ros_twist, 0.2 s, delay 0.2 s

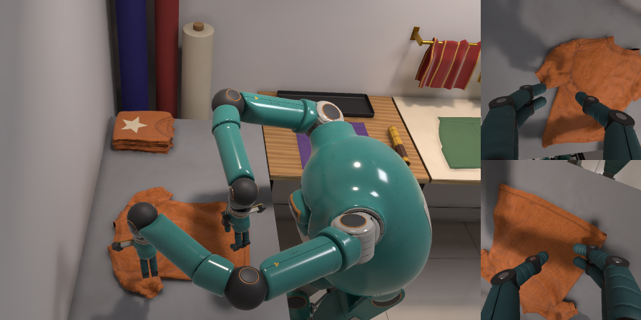R 356 67 116, 5 -22 -97, -44 87 -22, 37, tips 0 -28 146, 12 26 146, -12 26 147. L 588 165 120, -1 -23 -97, 20 -95 22, 44, tips 0 31 145, 12 -30 146, -12 -30 146. Base. Camera 484 1099 1290, -9 -76 -65, -100 5 9

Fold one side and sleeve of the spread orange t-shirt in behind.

right_twist: {linear: {x: -0.055, y: 0.098, z: -0.062}, angular: {x: -0.10, y: -0.09, z: -0.55}}
right_gripper: {position: 0.037}
right_thumb: {thumb_x: 0.000, thumb_y: 0.000, thumb_z: 0.000}
right_index: {index_x: 0.000, index_y: 0.000, index_z: 0.000}
right_middle: {middle_x: 0.000, middle_y: 0.000, middle_z: 0.000}
left_twist: {linear: {x: 0.061, y: 0.026, z: -0.063}, angular: {x: -0.10, y: -0.09, z: -0.70}}
left_gripper: {position: 0.044}
left_thumb: {thumb_x: 0.000, thumb_y: 0.000, thumb_z: 0.000}
left_index: {index_x: 0.000, index_y: 0.000, index_z: 0.000}
left_middle: {middle_x: 0.000, middle_y: 0.000, middle_z: 0.000}
cmd_vel: {linear: {x: 0.000, y: 0.000}, angular: {z: 0.00}}
